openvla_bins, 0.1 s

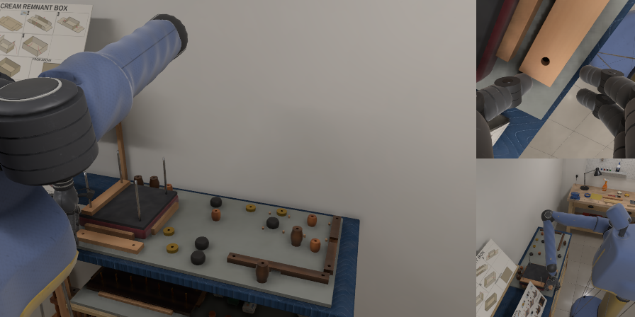R -537 248 1277, -1 91 41, 18 41 -89, 54, tips 0 -39 177, 15 37 178, -15 37 178. Base. Camera 801, 1 -91 -41

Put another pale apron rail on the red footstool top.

135 129 126 128 128 128 90 128 128 128 128 128 128 128 128 128 128 128 128
